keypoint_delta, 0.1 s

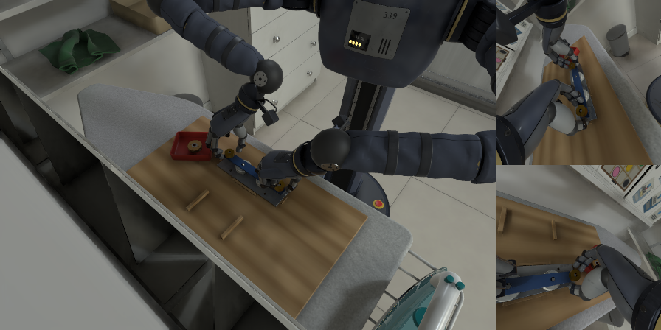R -79 601 537, 0 100 1, -97 0 -23, 33, tips 15 23 124, 24 71 126, 6 70 125, -10 40 65, -21 39 59. L 44 602 427, 0 100 0, 84 0 -54, 33, tips 16 -23 124, 24 -71 125, 6 -71 125, -10 -40 65, -22 -39 59. Base. Camera 1536, -4 78 63, 100 5 0

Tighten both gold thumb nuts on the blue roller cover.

R500500500505501501496501499t500500500i500501500m501501500r500500501l500500500 L500500500504500498496500503t500500500i500499500m500499500r500500499l500500500 B500500500
